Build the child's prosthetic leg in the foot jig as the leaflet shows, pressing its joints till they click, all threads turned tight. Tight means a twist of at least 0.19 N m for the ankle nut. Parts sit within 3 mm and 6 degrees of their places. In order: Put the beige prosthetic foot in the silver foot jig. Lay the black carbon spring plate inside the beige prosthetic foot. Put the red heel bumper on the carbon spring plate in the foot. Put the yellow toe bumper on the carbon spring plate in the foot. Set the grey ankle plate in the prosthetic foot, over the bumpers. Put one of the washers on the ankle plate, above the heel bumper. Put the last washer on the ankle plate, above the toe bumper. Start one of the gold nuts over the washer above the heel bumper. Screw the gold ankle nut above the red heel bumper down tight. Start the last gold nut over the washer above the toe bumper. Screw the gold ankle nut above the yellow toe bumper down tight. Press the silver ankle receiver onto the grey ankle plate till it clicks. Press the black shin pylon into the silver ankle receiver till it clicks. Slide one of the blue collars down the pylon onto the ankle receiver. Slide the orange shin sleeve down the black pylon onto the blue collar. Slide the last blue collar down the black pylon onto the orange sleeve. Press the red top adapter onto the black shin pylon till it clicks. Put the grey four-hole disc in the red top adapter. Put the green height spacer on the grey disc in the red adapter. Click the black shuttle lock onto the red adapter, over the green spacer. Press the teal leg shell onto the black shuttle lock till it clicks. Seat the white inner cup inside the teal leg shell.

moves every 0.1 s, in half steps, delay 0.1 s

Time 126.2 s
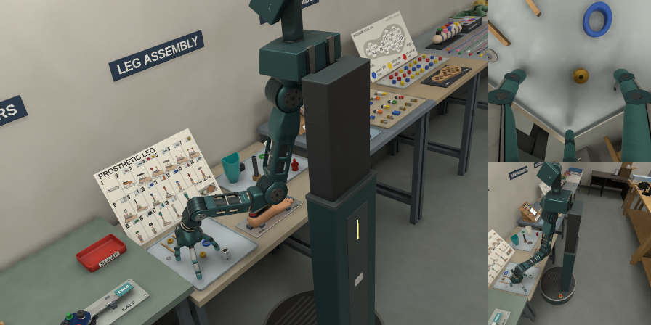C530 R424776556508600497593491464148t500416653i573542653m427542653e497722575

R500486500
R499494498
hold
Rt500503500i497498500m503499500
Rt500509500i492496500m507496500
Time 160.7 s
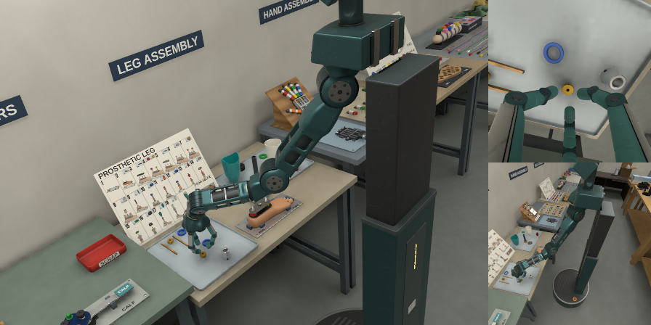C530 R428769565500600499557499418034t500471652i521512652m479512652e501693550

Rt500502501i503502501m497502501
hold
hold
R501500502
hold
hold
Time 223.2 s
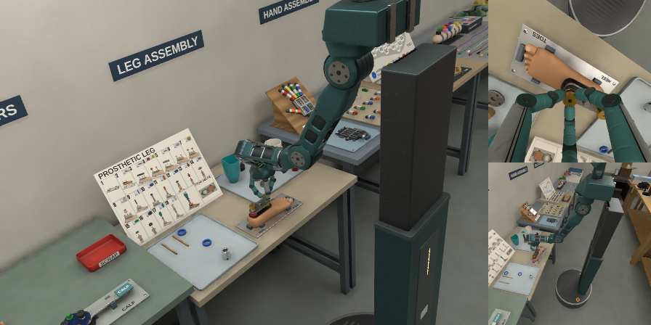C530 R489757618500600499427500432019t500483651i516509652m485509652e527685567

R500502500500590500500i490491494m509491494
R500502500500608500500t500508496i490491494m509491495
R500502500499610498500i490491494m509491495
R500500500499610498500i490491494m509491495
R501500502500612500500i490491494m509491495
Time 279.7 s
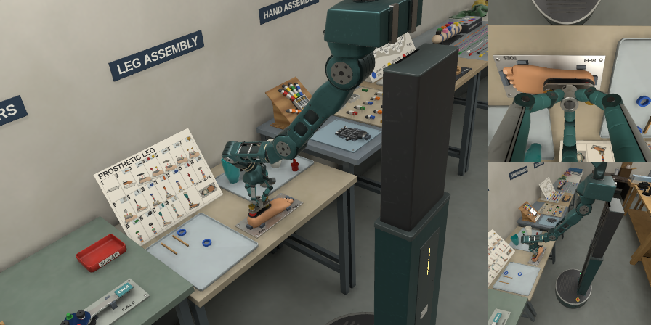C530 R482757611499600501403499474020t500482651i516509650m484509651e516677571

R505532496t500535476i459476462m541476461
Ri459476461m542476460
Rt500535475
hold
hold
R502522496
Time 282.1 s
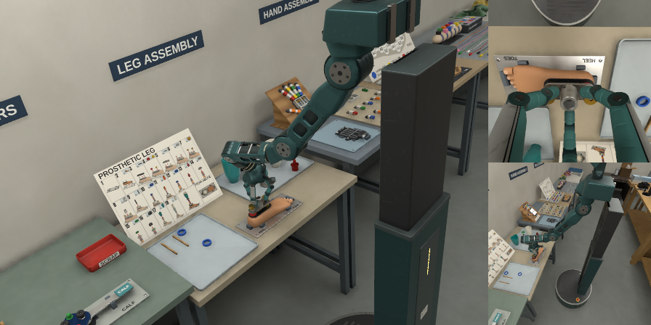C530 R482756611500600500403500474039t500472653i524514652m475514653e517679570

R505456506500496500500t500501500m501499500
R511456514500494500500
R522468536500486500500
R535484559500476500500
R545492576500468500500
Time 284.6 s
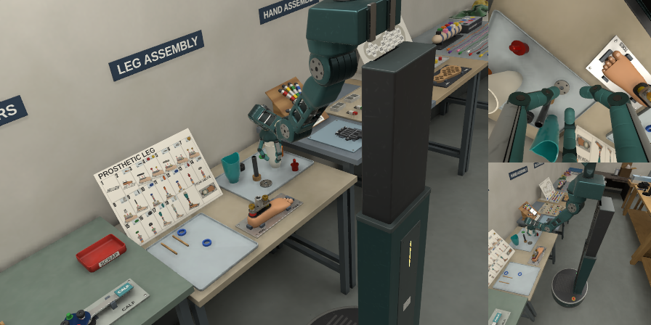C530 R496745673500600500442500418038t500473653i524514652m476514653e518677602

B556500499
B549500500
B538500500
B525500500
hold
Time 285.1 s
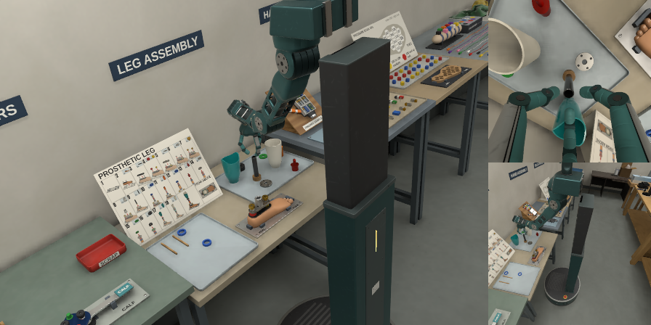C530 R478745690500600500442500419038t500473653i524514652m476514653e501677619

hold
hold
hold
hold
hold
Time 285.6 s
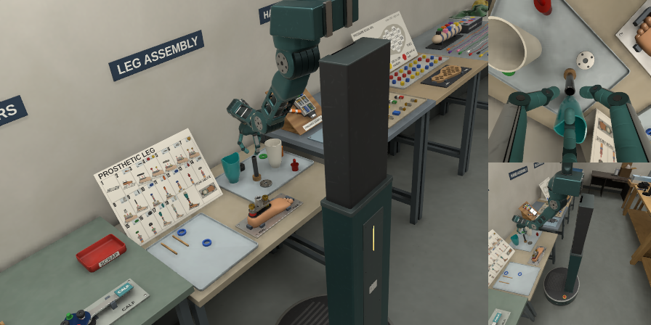C530 R479745689500600500442500419038t500473653i524514652m476514653e501677619

hold
hold
hold
hold
hold
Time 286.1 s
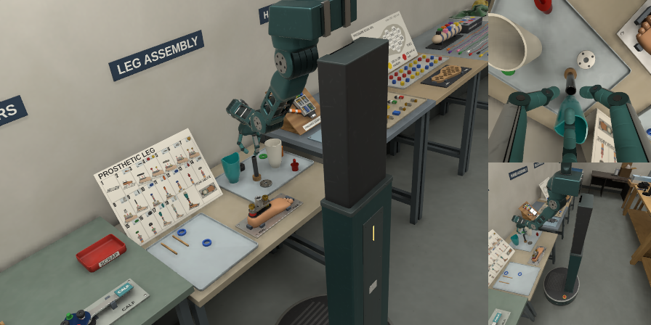C530 R479745690500600500442500419038t500473653i524514652m476514653e501677619

hold
hold
hold
R502510496
R502524496
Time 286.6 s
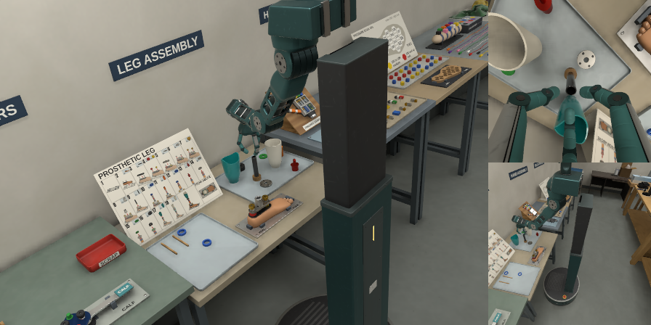C530 R479746690500600500442500419038t500473653i524514652m476514653e501677619

R500536497
R500538500
R500532500
R500522500
hold
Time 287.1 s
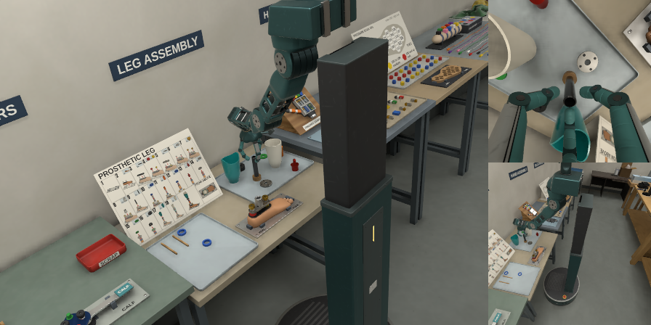C530 R479755689500600500442500419038t500473653i524514652m476514653e500675621

R502502499
R500500500
Rt500503500i499499501m503499500
Rt500505500i497498501m504497500
Rt500505500i496498500m505497500
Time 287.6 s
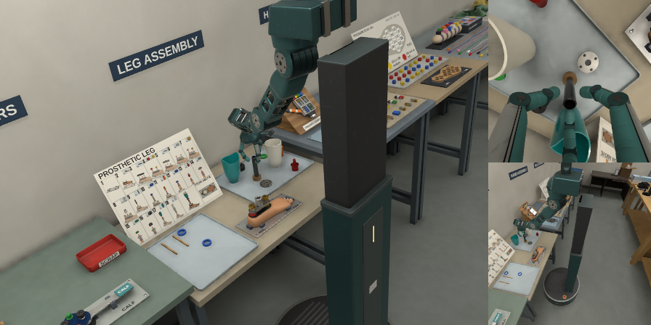C530 R479755689500600500442500419034t500475653i523513653m478512653e500675621

Rt500505500i495497500m505497500
Rt500505500i495497500m505497500
Rt500505500i496497500m505497500
Rt500505500i495497500m505497500
Rt500505500i495497500m505497500
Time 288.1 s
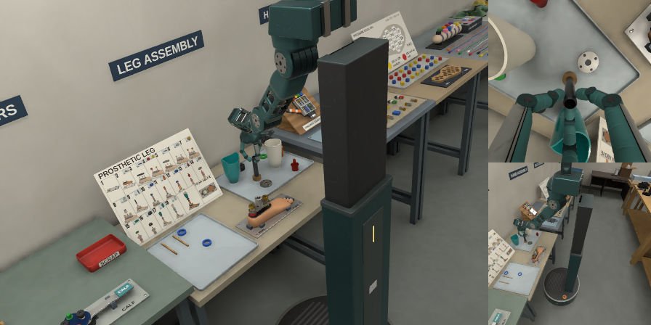C530 R479755689500600500442500419020t500482653i517510653m485509653e500675621

Rt500504498i495497497m505497497
Rt500512494i485492491m515491491
Rt500519489i477486484m524486483
Rt500516491i481489488m520488487
Rt500514492i482490489m519489488
Rt500514493
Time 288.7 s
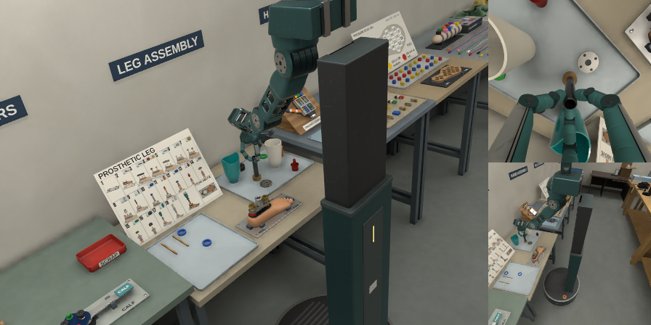C530 R479755689500600500442500419016t500484652i515509652m486508652e500675621

hold
hold
R500482500
R500464497
R500454490500498500500
R499452476500494500500
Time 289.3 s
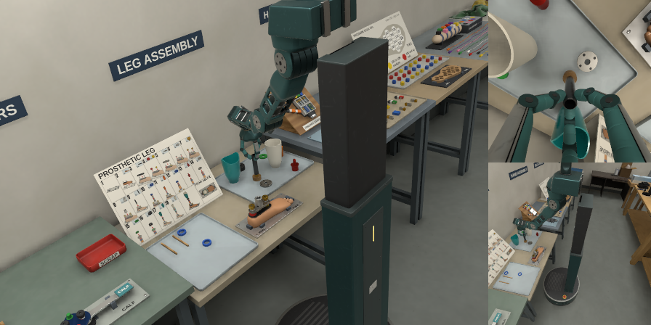C530 R479750689500600500442500418016t500484652i515509652m486508652e501678617

R499458446500490500500
R498466418500486500500t500516491i480488487m521488486
R497468407500484500500t500518490i477487485m523486484
R498468401497482500500t500520489i475485483m526485482
R497468400497482500500
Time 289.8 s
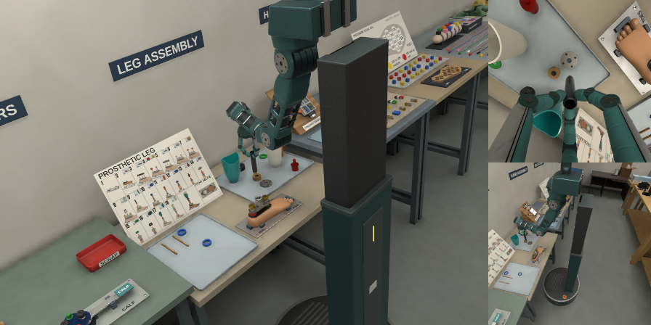C530 R479739670500600501452501412016t500484652i515509652m486508652e509689598

R497468400499482498500
R497468400499482498500m525485482
R497470400498482501500
R497470400498482501500
R497472397499480498500
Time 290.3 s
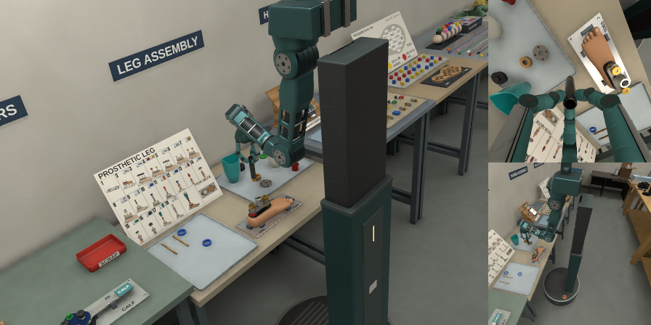C530 R478730643500600501468501405015t500484652i515509652m487508652e518694580

R497476397499480498500
R497478400498482501500
R497480407498484501500
R497484417497486500500
R497492440497490500500
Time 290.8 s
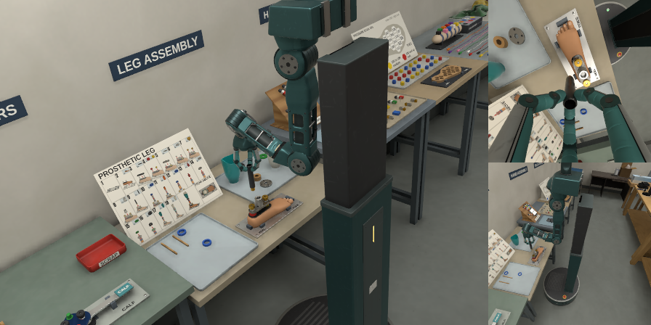C530 R478724616500600501485501401015t500484652i515509652m487508652e529695572

R496496465497494500500
R496498485t500518491i478487486m522487485
Rt500514493i482490490m518489489
R499500498500500500500
R500500500
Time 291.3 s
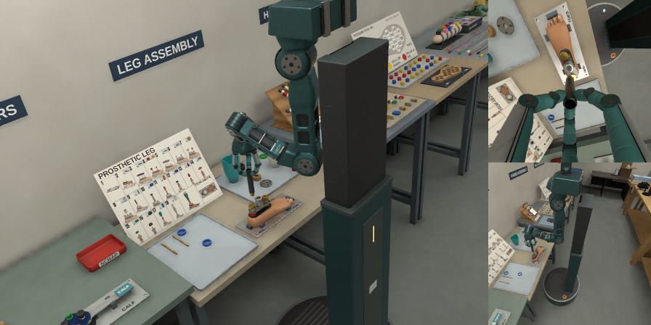C530 R477723609500600500489500401016t500484652i515509652m486508652e530695571

R500500500
hold
hold
R510506507
R521512511
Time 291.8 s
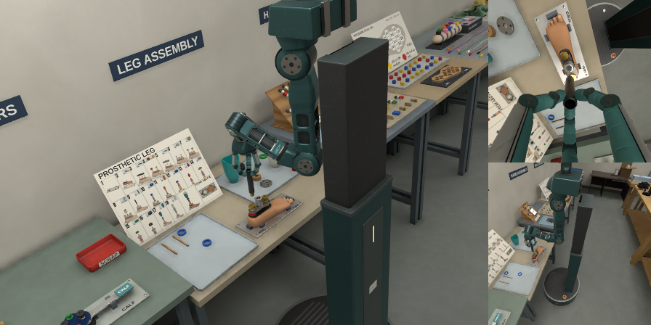C530 R478723609500600500489500401016t500484652i515509652m486508652e531695571

R527516512500500503500
R524518512
R515518506501500502500
R504518502
R500518500
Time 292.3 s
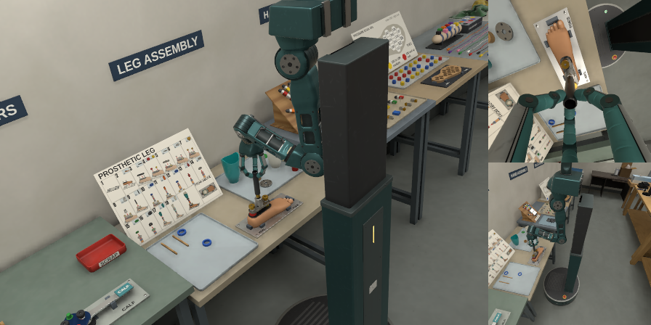C530 R483728611498600500489500401016t500484652i515509652m486508652e537694568

R500514500
R500506500
R500502500
hold
hold
R500504500t500517491i479487486m521487486
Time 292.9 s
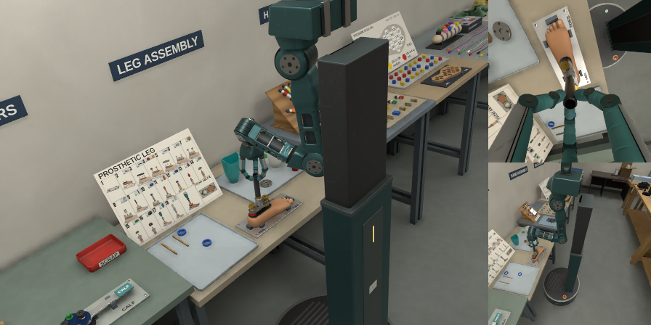C530 R482730611499600500489500401016t500484652i515509652m486508652e538694568

R500510500t500519490i476486484m524486484
R502516499t500520489i476485483m524485483
R503516498m525485483
R503516498t500521488i474485482m526484481
R503520498t500523486i471483479m529483478
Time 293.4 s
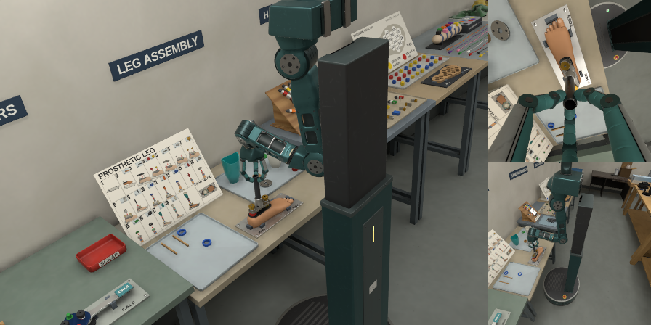C530 R483732611498600501489501401015t500485652i515508651m487508652e539694567

R502520499t500526484i468482475m532481474
Rt500527483i467481474m534481472
Rm533481473
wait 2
R504512499
R504506499
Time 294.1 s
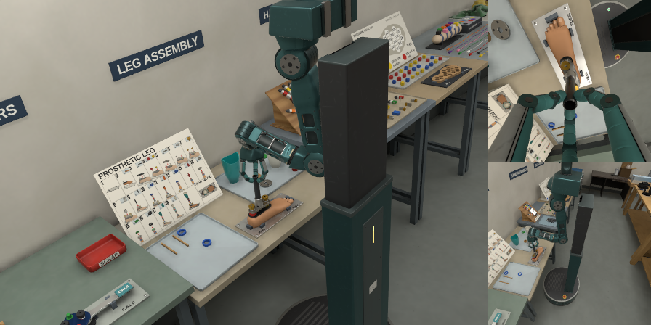C530 R482732611498600501489501401015t500485651i514508651m487508651e539694567

R503502500
R503498500t500521488i474485482m527485481
Rt500507497i490494495m510494495
Rt500499500i499500500m499500500
Rt500499500i501500500
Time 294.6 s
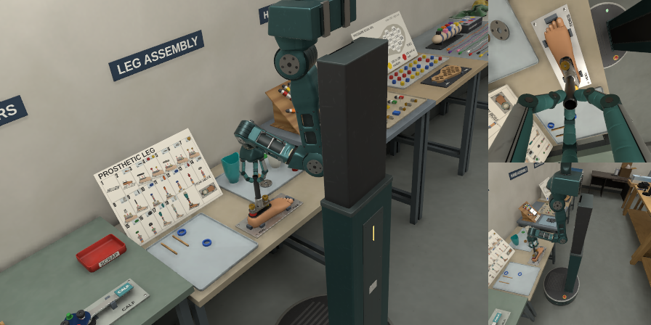C530 R482732611498600500489500401017t500484652i515509652m486508652e538694567

Rt500499499i501501499m499500499
Rt500498499i501501499m499500499
Rt500495500i505503500m495503500
Rt500492501i506504501m493504500
Rt500494501i505503501m493504500
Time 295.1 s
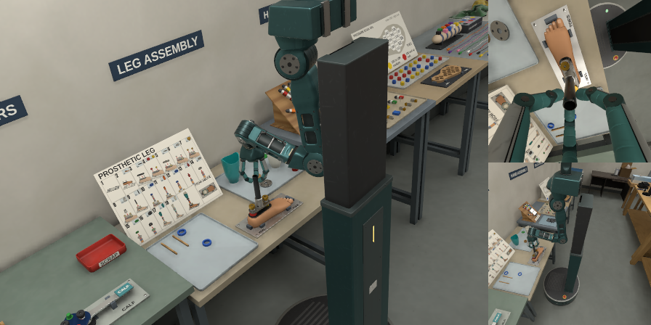C530 R483732611499600500489500401029t500477652i520512652m480511652e538694567

Rm497502501
hold
hold
R500482500
R500464500t500497500i503502500m498501499
R495458496t500494500i505503500m495503499
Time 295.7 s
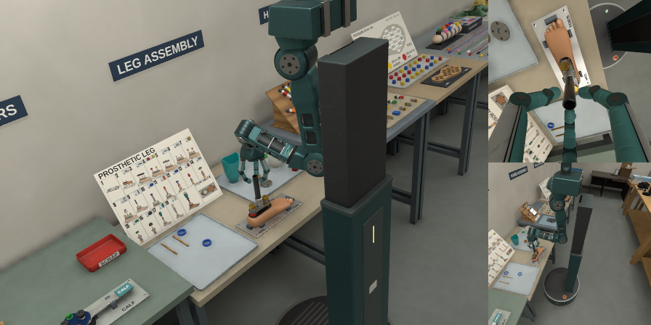C530 R483729611498600500489500401035t500474652i522513652m477513653e537694568

R485460494
R465480484499496498500m497502500
R444506472499494498500
R427526463500494500500
R419536459500494500500
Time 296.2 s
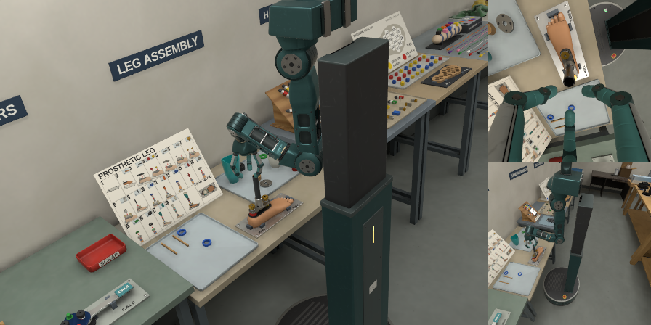C530 R473725607499600500492500400046t500468652i527516652m473516652e528695572

R419546459500492500500
R424556462500492500500
R425562464498492501500
R429566466498494501500
R435570467498494501500
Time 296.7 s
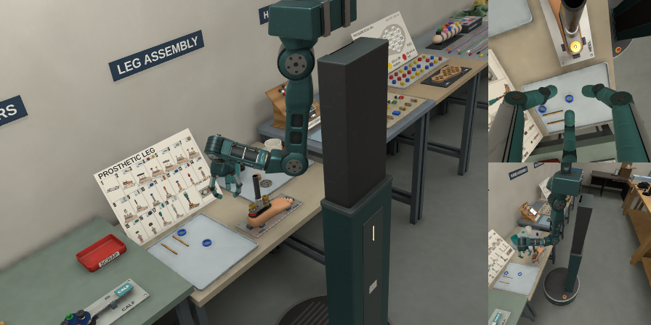C530 R452739596500600500499500400047t500468652i527516652m472516652e515694573

R437574467498492501500
R440578470500492500500
R445580471501492502500
R452578476501494502500
R459570479498494501500
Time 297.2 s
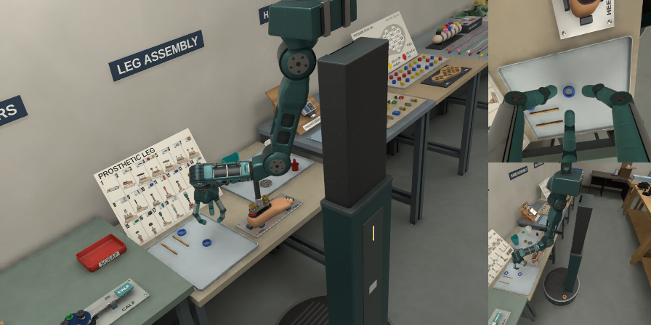C530 R435761587500600501506501400047t500468652i527516652m472516652e499691571

R471550485
R484530492500498500500
R493512498
hold
R502500499
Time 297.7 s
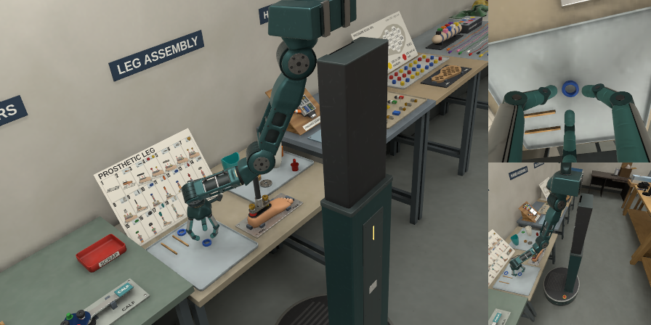C530 R429770585500600500508500400047t500468652i527516652m472516652e491687570

hold
hold
hold
R500510500
R502522499500498500500
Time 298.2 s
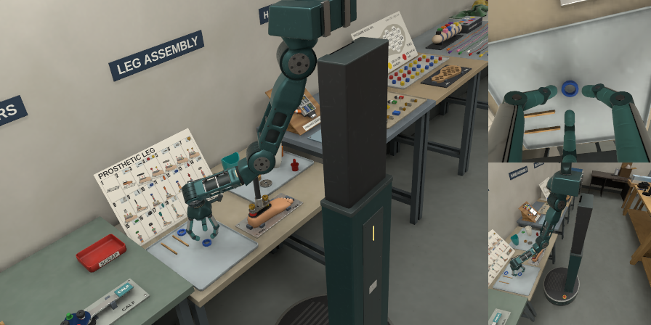C530 R429771584500600500508500400047t500468652i527516652m472516652e491687570

R500530497
R499536498
R500532500
R500520500
hold
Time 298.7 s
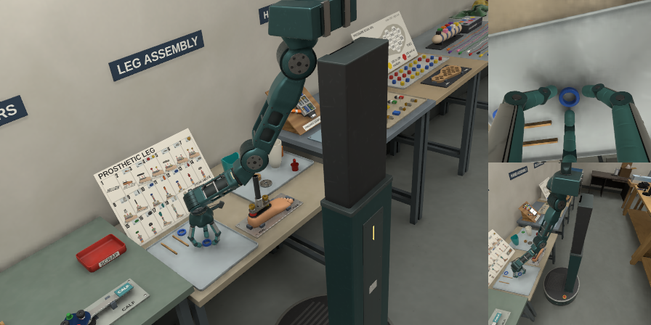C530 R429779584500600500509500400047t500468652i527516652m472516652e486685570

R502502499
Rt500502500i498499500m502499500
Rt500508500i494496500m506496500
Rt500511500i491495500m510494500
Rt500511500i490494500m510494500
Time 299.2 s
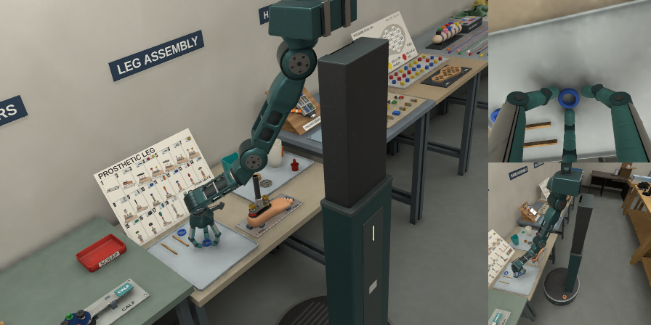C530 R429779584500600500509500400035t500475652i523513652m477513652e485684570

Rt500505500i492495500m509495500
Rt500502499i498499499m503498499
Rt500505497i493496496m507496496
Rt500509496i489494494m511494494
hold
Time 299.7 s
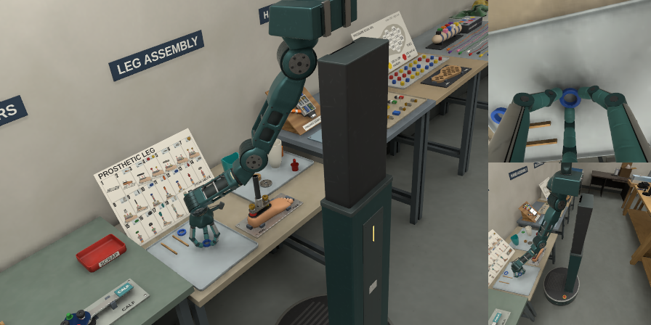C530 R429779584500600500509500400030t500478652i521512652m479512652e486685570

Rm511494495
hold
hold
R501486502
R505468504
R518450511500504500500
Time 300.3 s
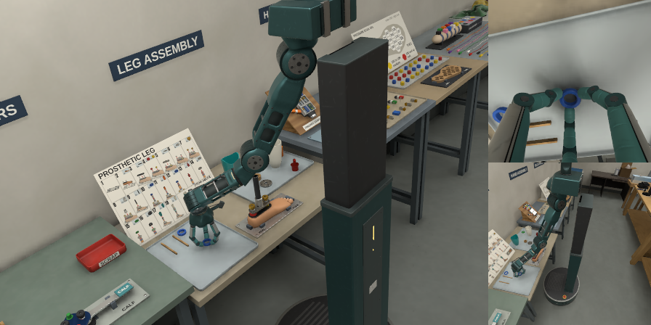C530 R430776584500600500509500400030t500478652i521512652m479512652e489686570

R539438521500506500500
R552430529500506500500
R560428533500506500500
R561428534500508500500
R561428534500508500500
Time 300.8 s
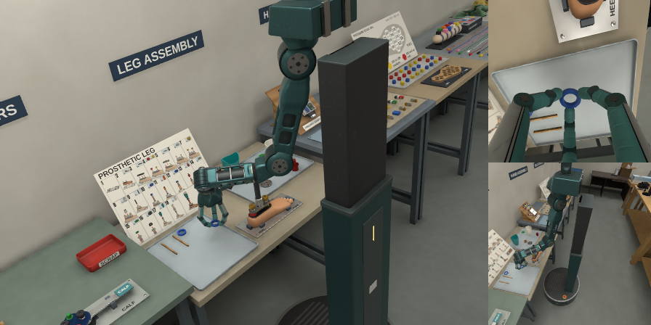C530 R443757592499600500503500400030t500478652i521512652m479512652e510693573

R561428534499508498500
R560428533500508497500
R560428533502508499500
R561428534500506500500
R562428536500506500500
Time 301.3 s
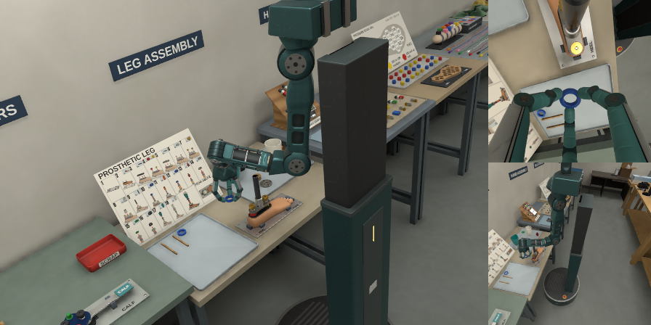C530 R460737601499600500496500400030t500478652i521512652m479512652e523695573

R561432534500508497500
R560440533500508497500
R555452529502506499500
R541468521502504499500
R525482513
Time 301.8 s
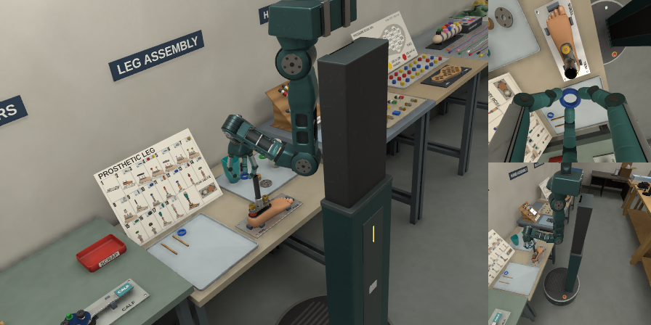C530 R475722609499600500490500401030t500478652i521512652m479512652e529695572

R510492507
hold
hold
hold
hold
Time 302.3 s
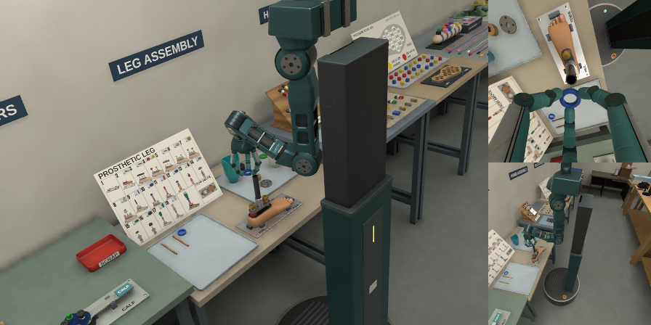C530 R476721610500600500490500401030t500478652i521512652m479512652e529695572

R512506503
R523510507
R527514509
R527516509500502500500
R519516506
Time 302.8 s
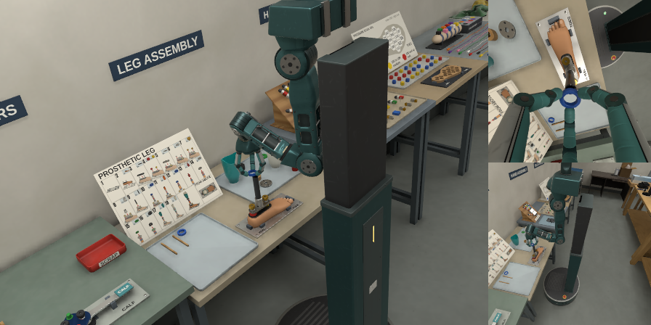C530 R482724611500600500489500401030t500478652i521512652m479512652e534695569

R507516502
R500516500
R500514500
hold
hold
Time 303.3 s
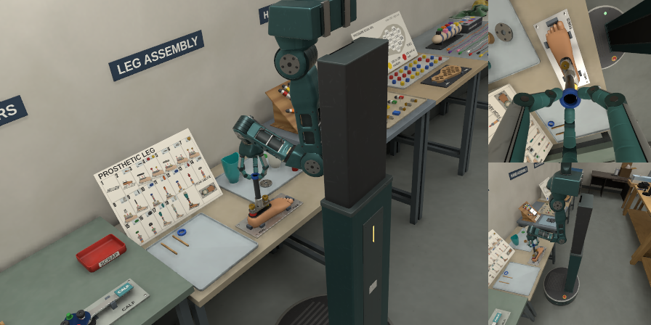C530 R483728612500600500489500401030t500478652i521512652m479512652e537695568

hold
R501516502
R501534502
R502548499
R502556499
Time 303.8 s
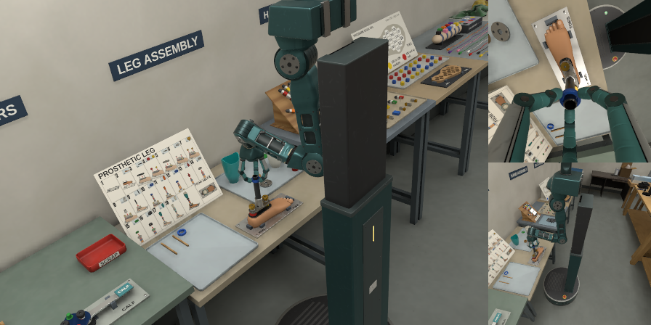C530 R483734612500600500489500401030t500478652i521512652m479512652e538694567

R503560500
R503558500
R500550500
R500542500
R502530499
